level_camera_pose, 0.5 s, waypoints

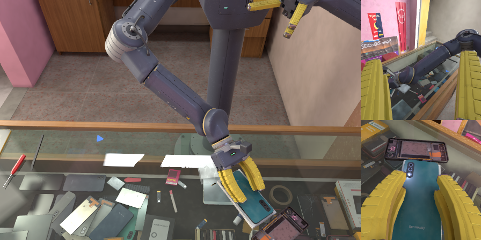R 204 757 400, 46 51 -73, -84 0 -54, 49. L 243 386 741, -76 7 -65, -64 -19 74, 110. Camera 798, 0 74 68, 100 0 0
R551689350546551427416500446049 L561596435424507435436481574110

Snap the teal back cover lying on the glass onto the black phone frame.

R551690350546552428416499446046 L561597435424507435436481574110
